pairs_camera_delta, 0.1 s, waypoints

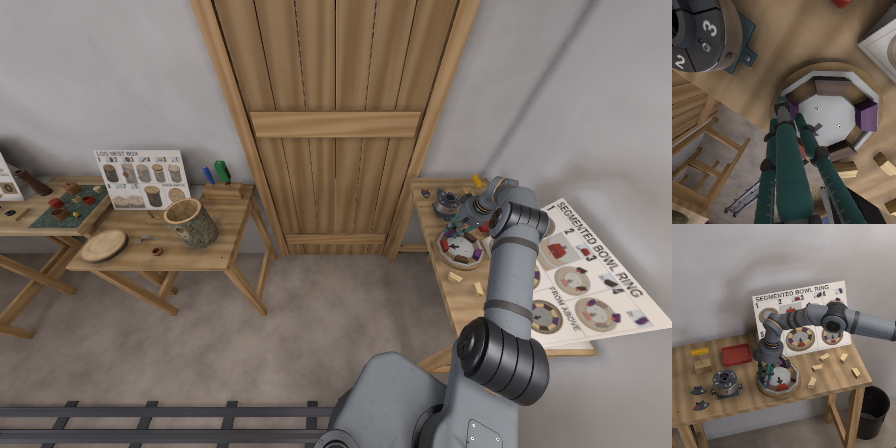R 493 30 965, -6 45 89, 98 20 -3, 32. Base. Camera 821, 0 -63 -78

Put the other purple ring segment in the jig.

position x=+0 y=+0 z=-1 rotation rx=+0.0 ry=+0.1 rz=+0.2 grip=-9 | base forward=+0 left=+0 turn_left=+0.0
